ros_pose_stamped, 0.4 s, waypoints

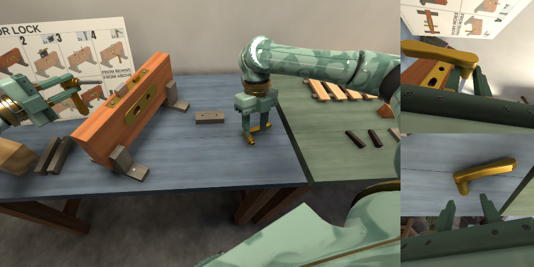R 398 -338 61, -37 4 -93, -9 -100 -1, 48. L 669 86 197, 44 -89 -9, 26 3 97, 24. Base. Camera 171 -34 494, 53 -28 -80, -46 -89 0
right_pose: {position: {x: 0.3977, y: -0.3382, z: 0.0611}, orientation: {x: -0.981, y: 0.042, z: 0.187, w: 0.014}}
right_gripper: {position: 0.0479}
left_pose: {position: {x: 0.6689, y: 0.0859, z: 0.1970}, orientation: {x: 0.693, y: 0.254, z: 0.070, w: 0.671}}
left_gripper: {position: 0.0235}
base: {forward: 0.0000, left: 0.0000, turn_left: 0.000}

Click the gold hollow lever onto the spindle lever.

right_pose: {position: {x: 0.3975, y: -0.3382, z: 0.0611}, orientation: {x: -0.981, y: 0.041, z: 0.187, w: 0.015}}
left_pose: {position: {x: 0.6837, y: 0.0509, z: 0.1509}, orientation: {x: 0.700, y: 0.116, z: 0.105, w: 0.696}}
left_gripper: {position: 0.0002}
base: {forward: -0.0001, left: 0.0000, turn_left: 0.000}
